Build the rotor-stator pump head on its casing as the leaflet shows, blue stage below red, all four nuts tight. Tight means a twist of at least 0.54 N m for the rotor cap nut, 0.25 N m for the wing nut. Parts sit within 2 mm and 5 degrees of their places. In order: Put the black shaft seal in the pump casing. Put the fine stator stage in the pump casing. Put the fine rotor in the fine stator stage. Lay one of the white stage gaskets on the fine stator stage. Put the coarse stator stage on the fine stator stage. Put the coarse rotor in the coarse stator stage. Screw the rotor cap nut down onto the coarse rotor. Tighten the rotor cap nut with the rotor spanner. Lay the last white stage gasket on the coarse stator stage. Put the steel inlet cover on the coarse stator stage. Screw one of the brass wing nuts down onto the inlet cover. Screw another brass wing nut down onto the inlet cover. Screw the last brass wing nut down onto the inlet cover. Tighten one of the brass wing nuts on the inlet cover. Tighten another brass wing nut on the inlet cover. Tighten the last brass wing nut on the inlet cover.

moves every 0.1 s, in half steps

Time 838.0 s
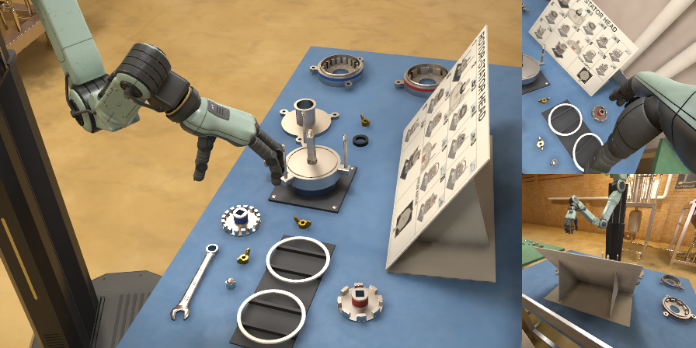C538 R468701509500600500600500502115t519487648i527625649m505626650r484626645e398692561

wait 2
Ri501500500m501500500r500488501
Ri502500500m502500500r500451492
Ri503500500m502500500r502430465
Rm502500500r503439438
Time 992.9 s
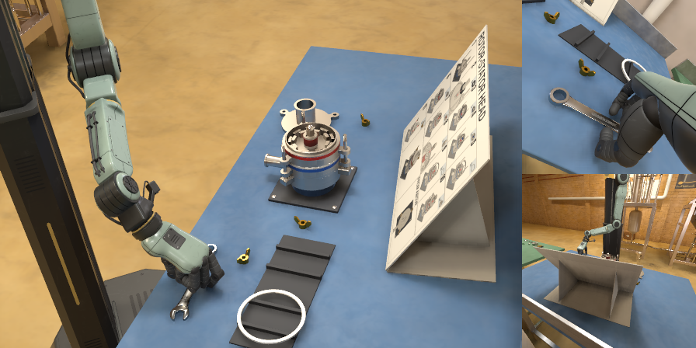C538 R438778514501600500591499459015t522532629i523579631m508553582r486549574e389691600

Ri500501500m500500507r500499506
Rm500499506r500500504
R500488500r500500503
R500464500
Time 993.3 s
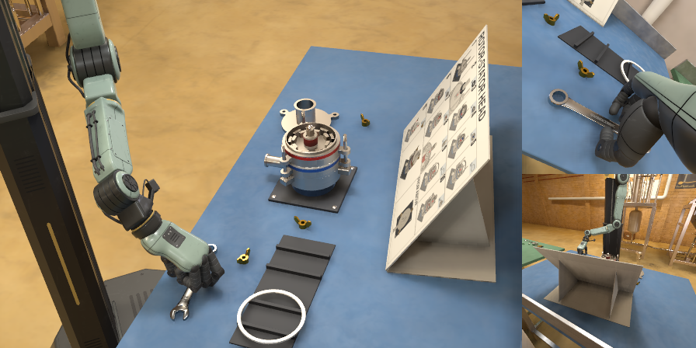C538 R438776514501600500591499459014t522533629i523580631m508552589r486548579e389691601

R509444493m500500501
R522432483500498500500
R537434468500496500500
R553444452502496501500
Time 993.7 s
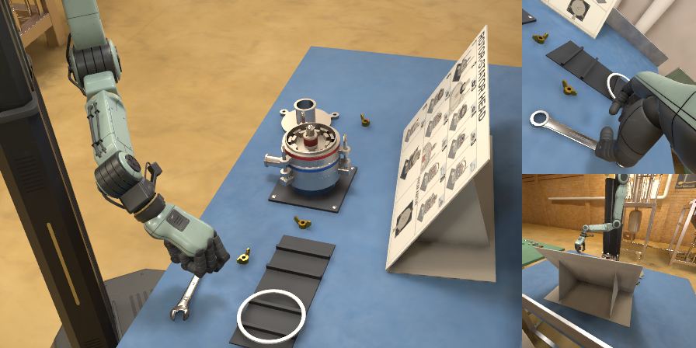C538 R444762509501600500592499461014t522533629i523580631m508552589r486548579e390691600

R565458445502496501500
R569466441500496500500
R571472442501496498500
R571476442501496498500
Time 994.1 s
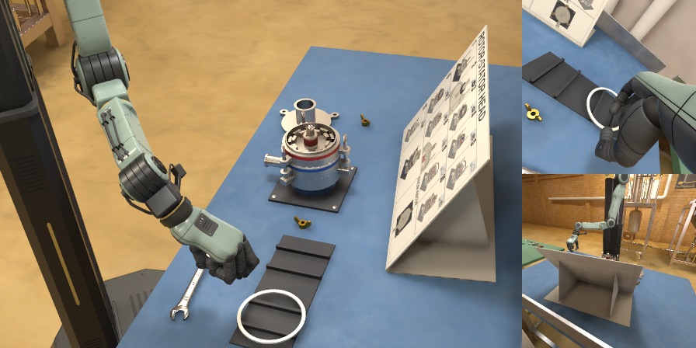C538 R459755496500600501593500464014t522533629i523580631m508552590r486548579e397688584

R569484441498496499500
R567494442498496499500
R554506455
R535518472498498499500
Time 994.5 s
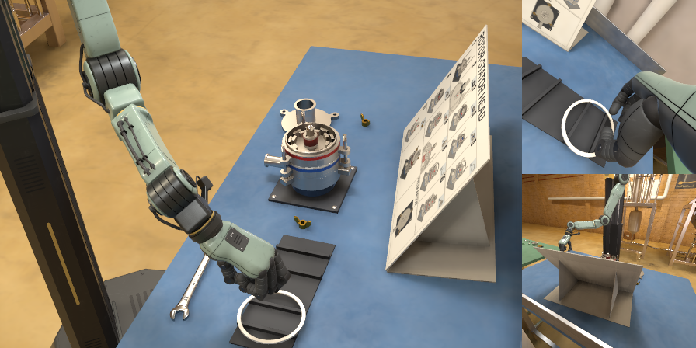C538 R473755485500600501594501466014t522533629i523580631m508552590r486548579e406682568

R517518487
R505508496
hold
hold
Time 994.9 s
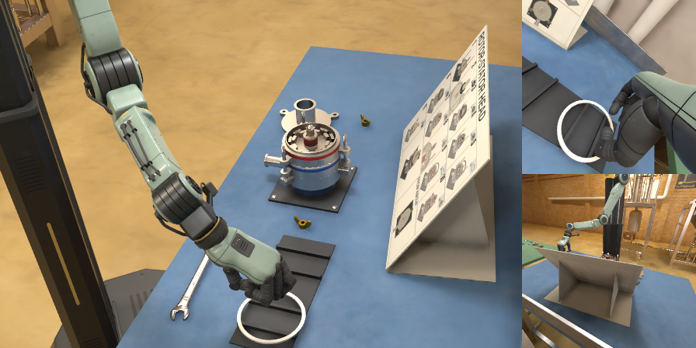C538 R474756484500600500594500467014t522533629i523580631m508552590r486548579e408680565

hold
hold
Rt500494506i499510504m499502505r500500502
Rt500473517i499530507m498514526r500501515
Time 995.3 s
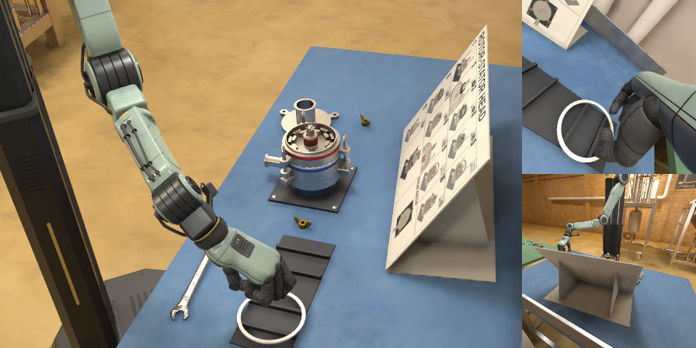C538 R474757484500600500594500467020t522530632i523585633m508553593r486548581e408681565

Rt498446513i501552504m497554545r497528546
Rt494435494i504555495m498586535r495582550
Rt497453484i505544488m499588509r497601526
Rt496475483i504525490r500581496
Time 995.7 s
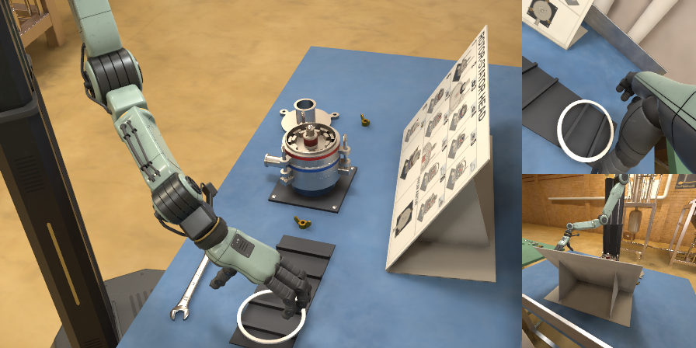C538 R474757484500600500594500467115t519462632i526649630m505644632r482635633e408680565

Rt501492492i502511494
Rt501496495m500506497r501511493
Rt502504503i500499501m500500501r501500501
R505510503t501510509i500495505m500495505r501494506
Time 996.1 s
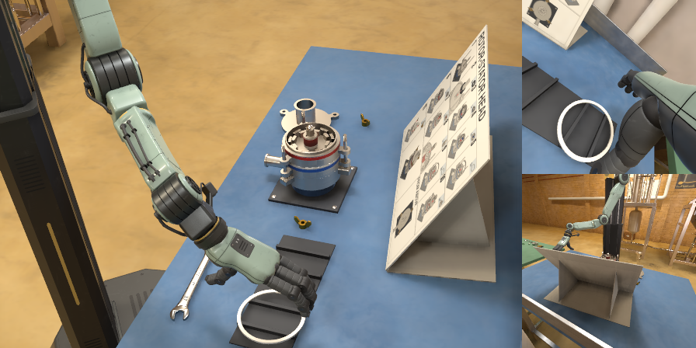C538 R474757484500600500594500467115t519459628i527654627m505655628r484655624e408681565

R509524508t500512510i500492508m500491508r500491509
R513530510500498500500t500511508i500489510m500489510r500489510
R513530510t500508505i500489509m500489509r500489509
R509532508t500502502i500500499m500501499r500496503
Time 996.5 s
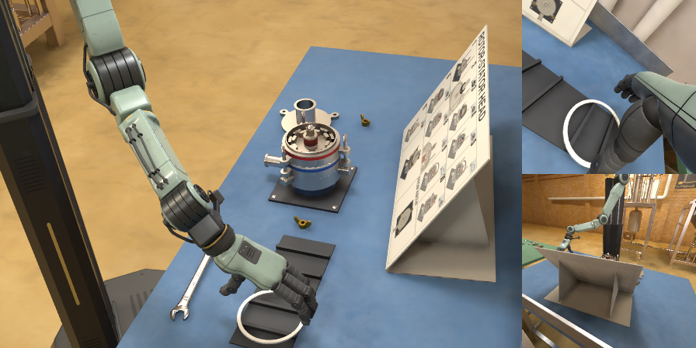C538 R477764486500600500595500467115t519472639i527642638m505642639r484642636e409680564

R508534507t500499500i500500499m500501498r500498501
R504534505t500493496i500498502m500498502r500498501
R501534503t500498498i500497503m500496504
R500530500t500501500i500497504m500496504
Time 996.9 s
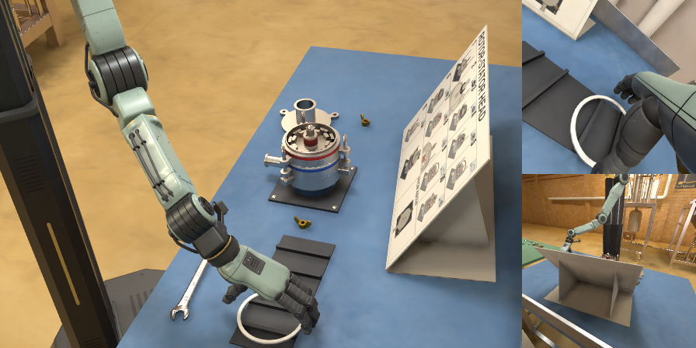C538 R477772487500600500595500467115t520469637i527641638m505642640r484639637e411678561

R501524498t500504502i500497503m500497503
R500514500t500504502
Ri500497501m500498501
R500500500t500500499i500499500
Rt500501501
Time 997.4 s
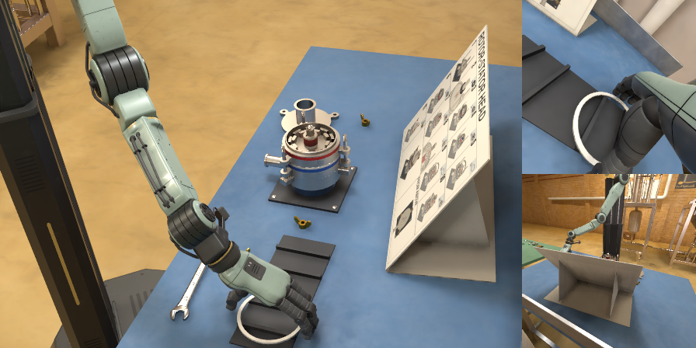C538 R477774487500600500595500467115t520473639i527638641m505639642r484639637e412676559

Ri500499501m500498501r500500501
Rt500504503i500495503m500495503r500496503
Rt500507504i500492505m500492505r500493505
Rt500510506i500495503m500496503r500494504
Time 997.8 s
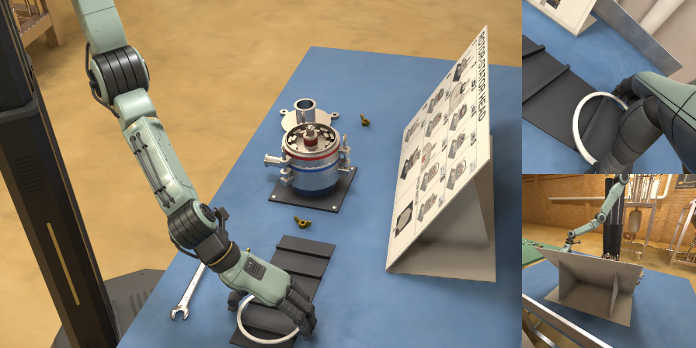C538 R478774486500600500595500467115t519478642i527633645m505633646r484634641e412676559

Ri500496503m500496503r500495503
Rt500501501i500501500m500501500r500494503
Rt500497497i500497501m500499500
Rt500500498i500495501
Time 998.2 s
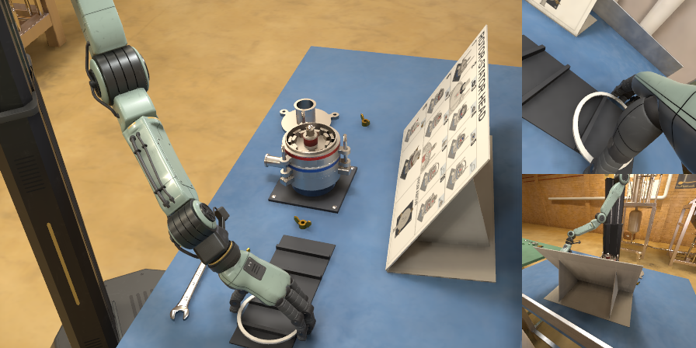C538 R478774486500600500595500467115t519479643i527631646m505632646r484628644e412676559

Rt500501499m500498500
Rt500507502i500495502m500496502r500497501
hold
hold
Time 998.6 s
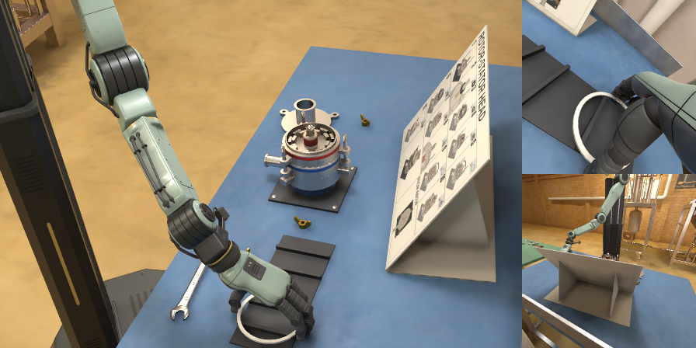C538 R478774486500600500595500467115t520482644i527631646m505630648r484625645e412676559

Rt500503501i500494503
R500498500
R500488500
R501476503
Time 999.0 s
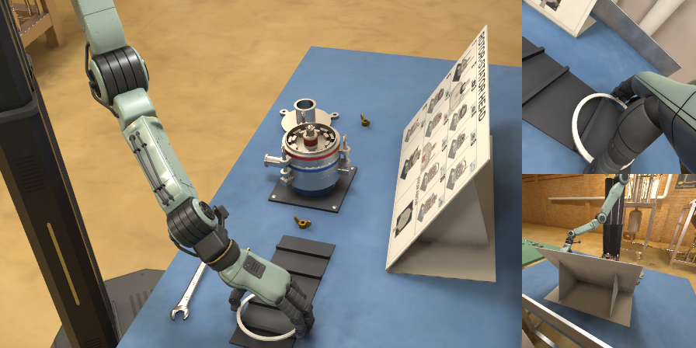C538 R478772486500600500595500467115t520482644i528631647m505629648r484625645e412677560

R504462514502502501500
R506452525502506501500
R508448537500508500500
R512452551500510500500
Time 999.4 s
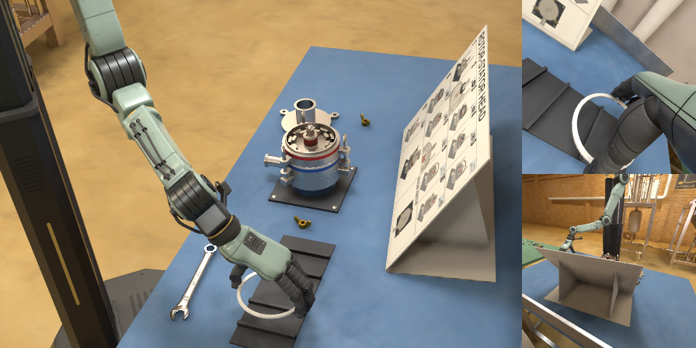C538 R479762493500600500593500463115t520482644i528631647m505629648r484625645e408682570

R517452561500512500500
R519450571500512500500
R521448579502514501500
R522448585503514499500
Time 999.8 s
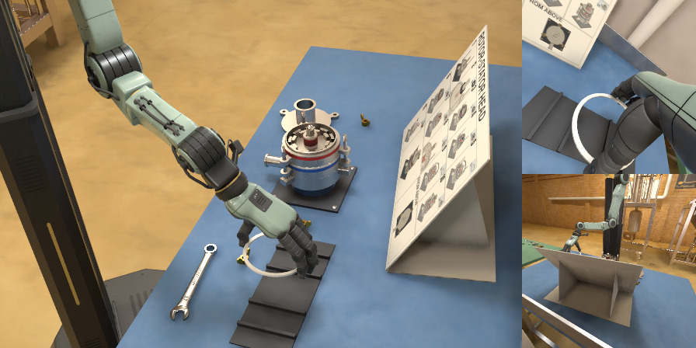C538 R483750509500600500588500453115t520482644i528631647m505629648r484625645e403688586

R524448586501514498500
R525450589500514500500
R525452589502514501500
R525456589502514501500
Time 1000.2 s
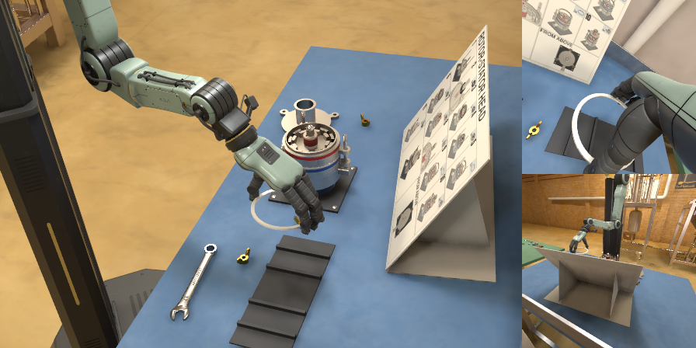C538 R488739528500600499583499444115t520482644i528631647m505629648r484625645e397691598

R526456590503514499500
R525458591503514499500
R524460593502514501500
R524464593502512501500t499504501i499495501m501498500
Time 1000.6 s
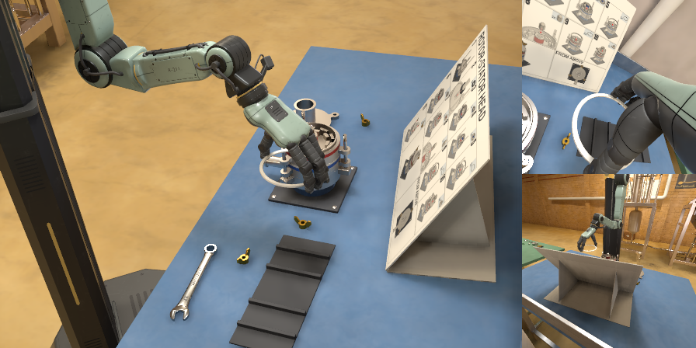C538 R494730549500600499576499434115t520482644i528631647m505629648r484625645e393691604

R524466593502512501500
R526470594502514501500
R528474595502514501500
R528484598502514501500
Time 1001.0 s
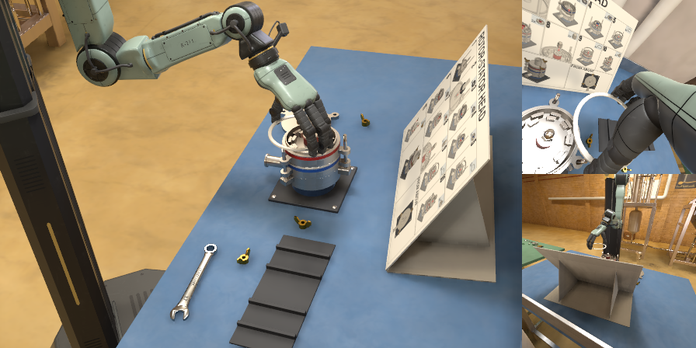C538 R499723570500600499568499426115t520482644i527631646m506630648r484625645e394691605

R528496598503512499500
R525520589503512499500
R521544575502512501500
R513558545502510501500
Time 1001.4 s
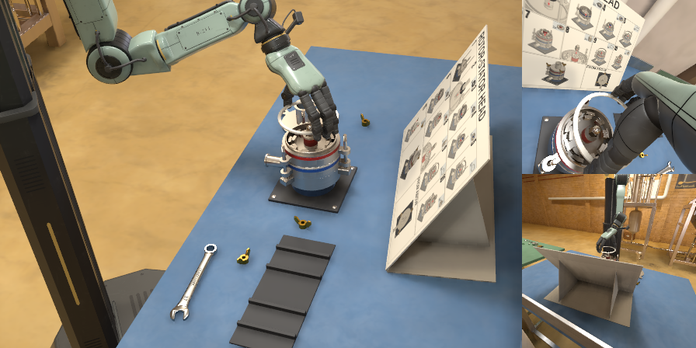C538 R504729588501600499560499420115t520482644i527631646m506630648r484625645e398691607

R504560516
R501548503
R500534500
R498518499
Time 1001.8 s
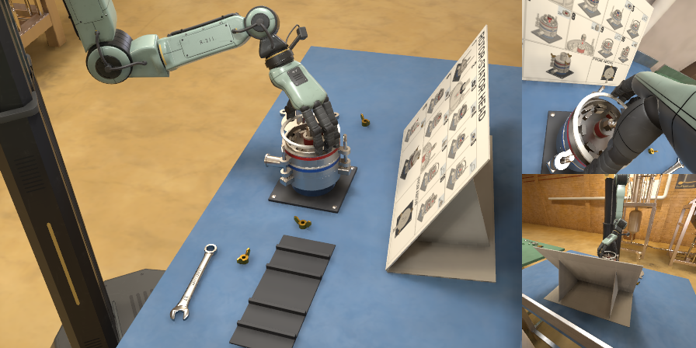C538 R504739589500600500559500419115t520482644i527631646m506630648r484625645e397691607

hold
hold
hold
R502504501
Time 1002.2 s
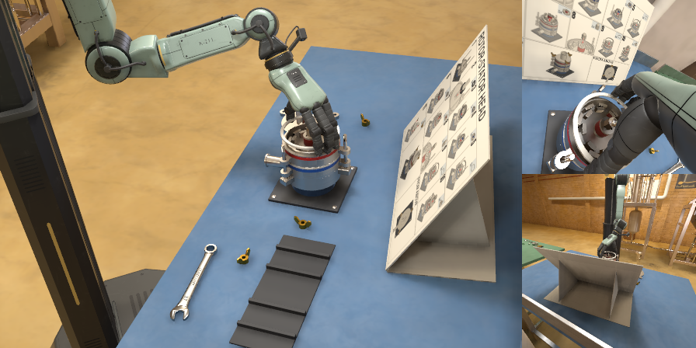C538 R504739589501600500559500419115t520482644i527631646m506630648r484625645e397691607

R503512499501502498500
R503514499
R500514500
R500514500
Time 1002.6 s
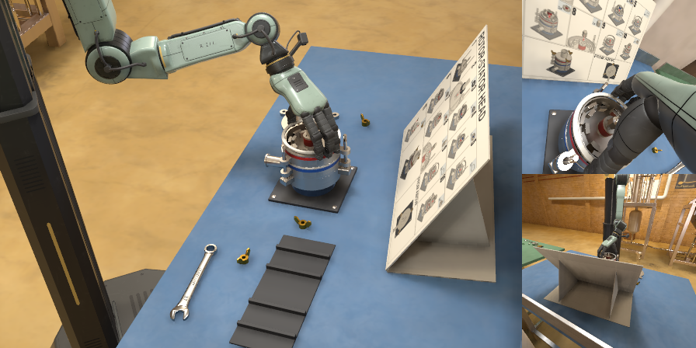C538 R505743589501600500558500419115t520482644i527631646m506630648r484625645e397691607

R500514500
hold
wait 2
Rt500502500i500497501m500499500
Rt500499500i500499500m500499500
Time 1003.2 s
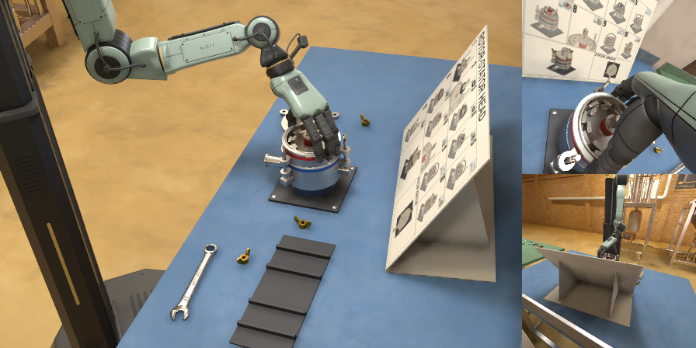C538 R505744589501600500558500419115t520482644i527631646m506630648r484625645e397691607

Ri500501500m500501500r500501500
Rt500499499i500501499m500501499
Ri500501499m500502499r500502500
Rt500499499i500501499r500502499
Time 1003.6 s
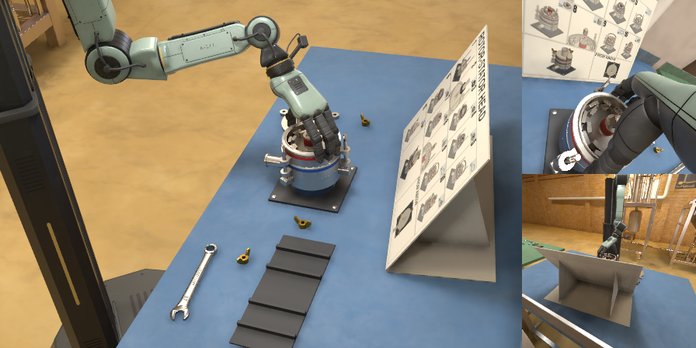C538 R505744589501600500558500419115t520481643i527632645m506631647r484626645e397691607

Rt500495497i500506496m500505496r500505497
Rt500493497m500507495r500509495
Rt497495498r500509494
Rt500498499r500508495
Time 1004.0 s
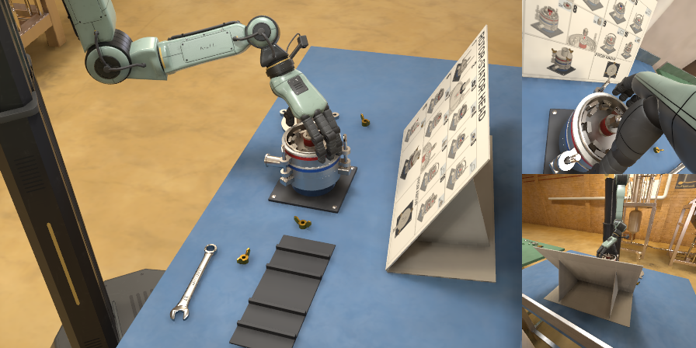C538 R505744589501600500558500419115t519474640i528638641m506638642r484635641e397691607

R500490500
R498470499
R500450500
R500438500
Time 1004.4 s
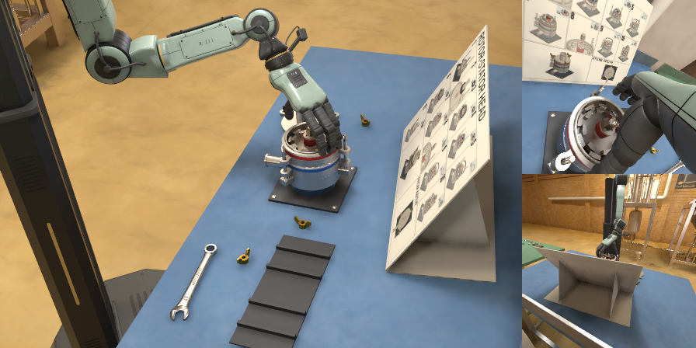C538 R504738589501600500558500419115t520474640i527638641m506639642r484639638e397691607

R500440500499500502500
R500452500
R502470501
hold
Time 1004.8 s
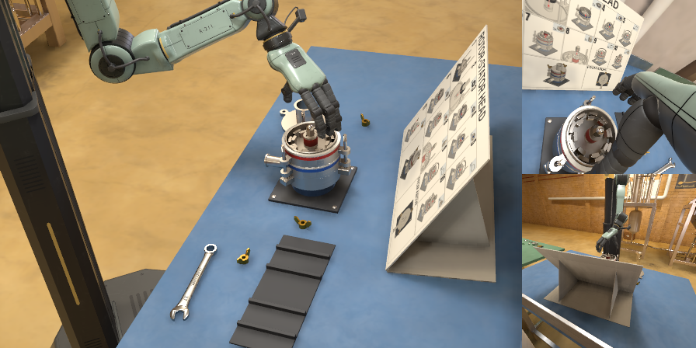C538 R504727589501600500558499419115t520474640i527638641m506639642r484639638e399691607

R500498500
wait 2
Ri500499500
Rt500502502i501496503m500498502r499490503
Rt501507505i502492506m501494504r499451501
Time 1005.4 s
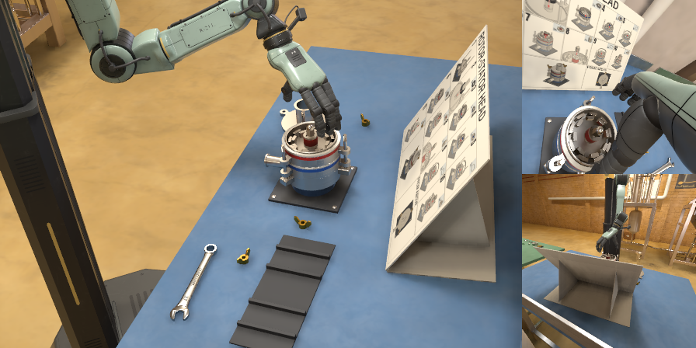C538 R504727589501600500558500419115t520475641i528636643m506638643r484633639e399691607

Rt502512507i503494505m502490507r501417472
Rt502512506i502489506m502489506r503427448
Rt499508503i501493503r503460445
Rt498503501r502490468
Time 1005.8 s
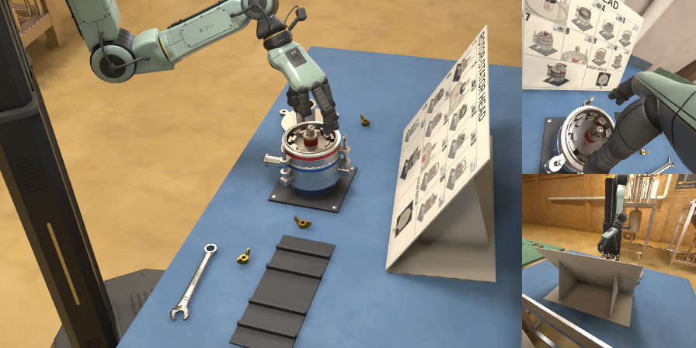C538 R504727589501600500558500419115t521488648i530625649m508626649r486549587e399691607

hold
Rr500500496
R500498504500498500500t500507501i501500499m500497500r500500498
R498486524500494500500t500510501i501497499m500494500
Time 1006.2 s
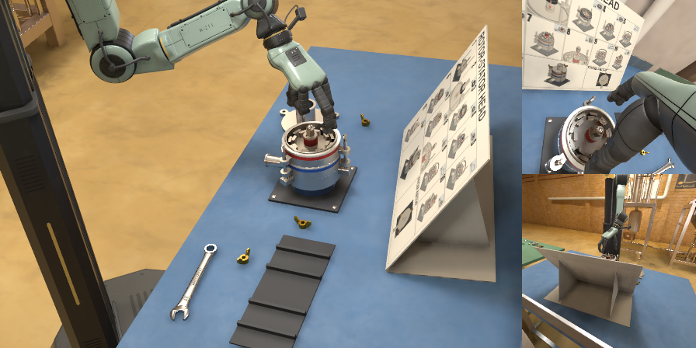C538 R504726590501600500559500419111t519491648i530619651m508624649r487548580e399691607

R497476549500490500500t500512501i501494499m500491500
R494482578499486502500t500511500i500492499m501489500
R491496599499482502500t500511500i500492499m501489500
R491510606502480501500t500511500i500491500m500489500
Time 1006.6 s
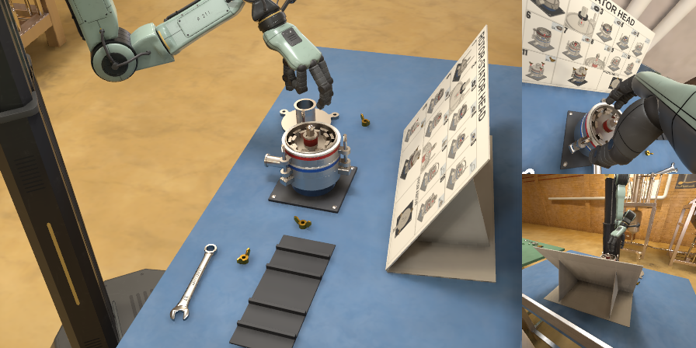C538 R503723608501600499568499427086t520506649i531610650m508611649r487548580e398691609

R491518606502480501500t500507500i500490500m500489500
R489526605502482501500t500505500i500494500m500495500
R490532603502482501500i500495500m500495500
R492538600502480501500t500501500i500499500m500499500
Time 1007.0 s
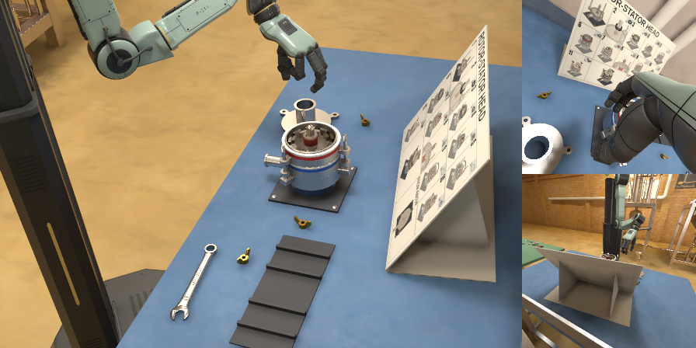C538 R501730631500600499578499437071t520512649i531602650m508603649r487548580e398691611

R493546595502480501500t500505500i500497500m500497500r500501498
R493558587502482501500t500501500i500498500r500501500
R494566570502484501500t500502500r500500499
R495560544504486500500t500498500m500499500r500500501
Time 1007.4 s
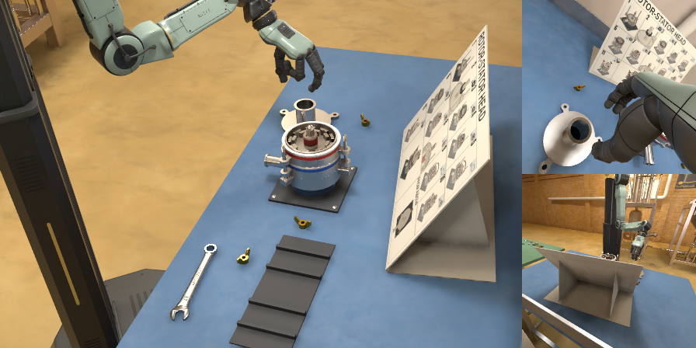C538 R499742649500600499586500448067t520514649i531600650m508601649r487549579e399691614

R498546520504490500500
R499526506
hold
hold
R501502498
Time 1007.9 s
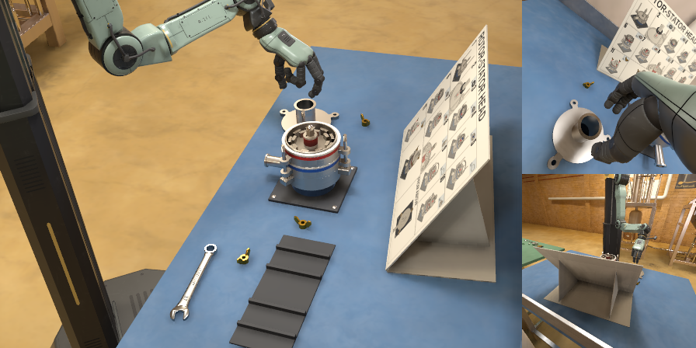C538 R499747650500600500587500451068t520513649i531600650m508600649r487549580e399691614

R508512502
R515524506
R518538508
R516548509499498497500
